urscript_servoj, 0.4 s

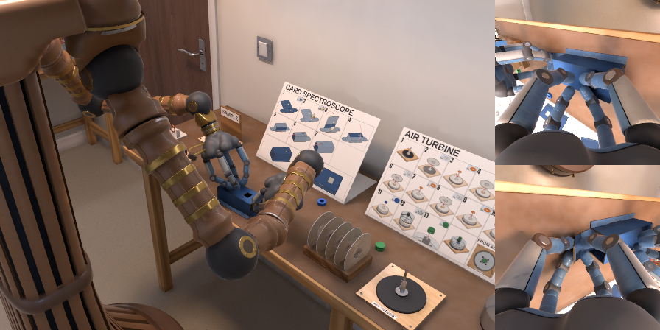R joints 88 44 -104 106 72 -83 -28, 511 -269 25, -4 50 -86, 66 67 36, 21, tips 0 -20 178, 21 0 179, 0 20 179, -21 0 179. L joints 44 37 -98 112 50 -69 24, 502 -135 76, 4 -58 -82, -74 53 -41, 19, tips 0 18 177, 20 0 179, 0 -21 179, -19 1 178. Torso joints 454. Base. Camera -346 -1121 978, 57 62 -54, 74 -68 -1
servoj([1.5386, 0.7739, -1.8125, 1.8528, 1.2514, -1.4472, -0.4886]) # right
rq_move(227) # right
set_thumb([0.000, -0.020, 0.178]) # right
set_index([0.021, 0.000, 0.179]) # right
set_middle([0.000, 0.020, 0.179]) # right
set_ring([-0.021, 0.000, 0.179]) # right
servoj([0.7601, 0.6506, -1.7170, 1.9485, 0.8707, -1.2027, 0.4150]) # left
rq_move(230) # left
set_thumb([0.000, 0.018, 0.177]) # left
set_index([0.020, 0.000, 0.179]) # left
set_middle([0.000, -0.021, 0.179]) # left
set_ring([-0.019, 0.001, 0.178]) # left
set_torso([0.454])
set_base([0.000, 0.000, 0.0000])

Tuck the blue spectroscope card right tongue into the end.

servoj([1.5865, 0.6970, -1.7280, 1.6723, 1.5518, -1.4842, -0.7430]) # right
set_thumb([0.000, -0.021, 0.179]) # right
set_ring([-0.019, 0.001, 0.179]) # right
servoj([0.7584, 0.6436, -1.7269, 1.9236, 0.8679, -1.1914, 0.4018]) # left
rq_move(193) # left
set_thumb([0.000, 0.047, 0.187]) # left
set_index([0.021, 0.000, 0.179]) # left
set_ring([-0.054, 0.001, 0.189]) # left
set_torso([0.453])
set_base([0.000, 0.000, 0.0003])
